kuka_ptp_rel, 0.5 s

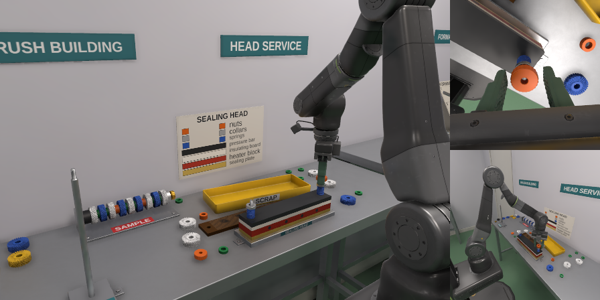R joints 14 29 97 0 55 -52, 459 -167 898, 0 0 -100, 62 -79 0, 44. Torso joints 391. Base. Camera -174 582 1283, 80 -51 -30, -54 -84 0

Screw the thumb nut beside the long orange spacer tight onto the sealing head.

PTP_REL {A1 0.68, A2 0.58, A3 -1.44, A4 0.04, A5 0.93, A6 -29.97}
